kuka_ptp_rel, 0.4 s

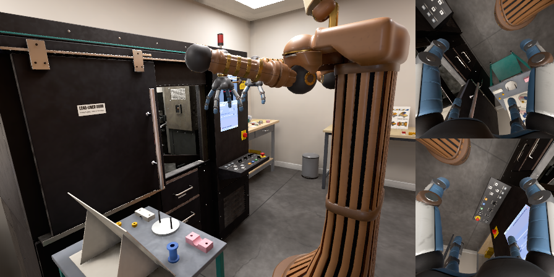R joints 56 102 -79 112 -76 93 -104, 626 -244 1378, 5 3 -100, 95 -31 4, 195, tips 0 -110 179, 109 0 179, 0 109 179, -109 0 179. L joints 59 102 -75 126 -74 92 -94, 541 219 1372, 5 -3 -100, -96 -29 -4, 195, tips 0 110 179, 110 0 179, 0 -110 179, -110 0 179. Torso joints 530. Base. Camera -307 1255 1492, 67 -71 -22, -73 -68 -5

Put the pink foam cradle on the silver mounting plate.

R: PTP_REL {A1 -0.36, A2 -0.20, A3 -0.38, A4 -0.85, A5 -0.20, A6 0.02, A7 -0.55}
L: PTP_REL {A1 -0.52, A2 -0.10, A3 -0.46, A4 -0.79, A5 -0.22, A6 0.04, A7 -0.35}
SET_base({forward -35.7, left 14.1, turn_left 3.25})
